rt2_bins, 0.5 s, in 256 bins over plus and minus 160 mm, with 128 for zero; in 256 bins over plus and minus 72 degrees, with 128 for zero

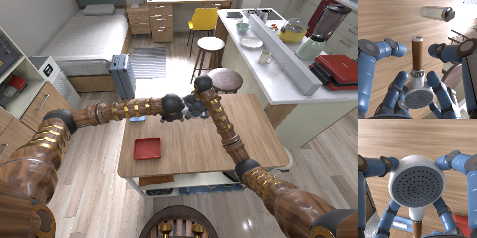R 718 -77 147, 27 3 -96, -75 63 -19, 87, tips 0 -54 178, 54 -1 178, 0 53 178, -53 -1 178. L 676 61 184, 56 6 -83, 51 76 40, 57, tips 0 39 179, 39 0 179, 0 -38 179, -39 0 179. Base. Head 2 53. Camera 112 3 861, 60 2 -80, 3 -100 0

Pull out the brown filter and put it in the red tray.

0 128 128 128 128 128 128 161 128 128 128 128 128 128 128 128 128 128 128 128 146 130 102 128 128 128 208 128 122 126 121 128 125 128 136 125 136 128 125 128 128 128 128 128
